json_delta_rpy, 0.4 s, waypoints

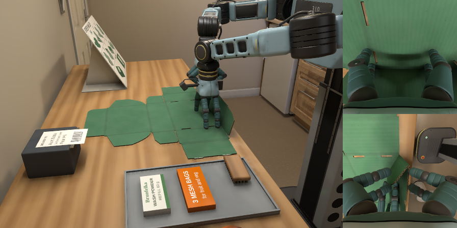R 455 -53 943, 0 0 -100, -100 1 0, 29, tips 19 -22 109, 19 23 108, -19 24 109, -19 -24 109. L 490 86 895, 0 0 -100, -1 -100 0, 112, tips 18 66 131, 19 -66 131, -19 -66 131, -19 66 131. Base. Camera 738 911 1322, -14 -89 -44, -99 16 -2

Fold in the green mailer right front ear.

{"right": {"position": {"x": 19.6, "y": 3.7, "z": 24.7}, "rotation": {"roll": 0.0, "pitch": 0.2, "yaw": 0.0}, "grip": 0.91, "thumb": {"thumb_x": 0.0, "thumb_y": -37.1, "thumb_z": 22.6}, "index": {"index_x": 0.0, "index_y": 35.1, "index_z": 22.3}, "middle": {"middle_x": 0.0, "middle_y": 33.8, "middle_z": 22.1}, "ring": {"ring_x": 0.0, "ring_y": -33.7, "ring_z": 22.2}}, "left": {"position": {"x": 8.7, "y": 1.0, "z": 43.0}, "rotation": {"roll": 0.1, "pitch": 0.3, "yaw": 0.5}, "grip": 0.93, "thumb": {"thumb_x": 0.0, "thumb_y": -8.0, "thumb_z": 0.4}, "index": {"index_x": 0.0, "index_y": 8.4, "index_z": 0.6}, "middle": {"middle_x": 0.0, "middle_y": 8.6, "middle_z": 0.6}, "ring": {"ring_x": 0.0, "ring_y": -7.1, "ring_z": 0.2}}, "base": {"forward": 0.0, "left": 0.2, "turn_left": 0.0}}
